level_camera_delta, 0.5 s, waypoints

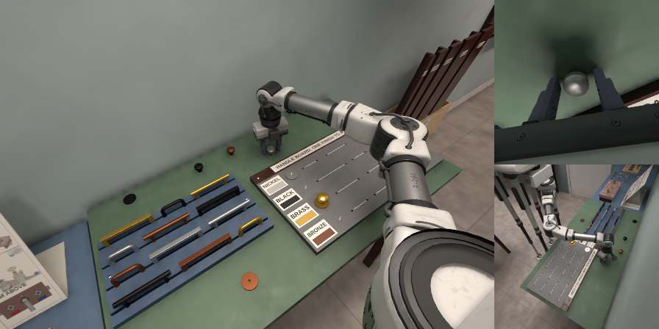R 38 591 650, 0 100 0, 97 0 26, 46. Base. Camera 613, -6 71 70, 100 8 0

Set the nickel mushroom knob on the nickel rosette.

R500497500500500500455
